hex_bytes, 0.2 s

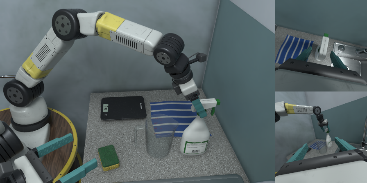R -147 505 409, 74 7 67, 67 -5 -74, 110. L 226 551 652, 50 87 5, 9 0 -100, 76. Camera 794, 1 60 80, 100 -1 0

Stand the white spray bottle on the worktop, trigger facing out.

8008008008008008000007FE8069198008008004F2
